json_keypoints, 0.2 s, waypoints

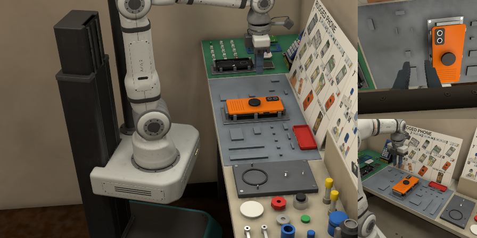R 378 150 124, 0 0 -100, 30 -95 0, 26. Camera 584 -1363 930, -25 80 -55, 96 26 -6
{"arm": {"points": [377.9, 149.9, 243.7, 371.1, 171.5, 123.7, 384.9, 127.7, 123.8]}}

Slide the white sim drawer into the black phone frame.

{"arm": {"points": [373.7, 152.4, 260.6, 359.8, 193.5, 140.7, 385.7, 111.5, 140.5]}}
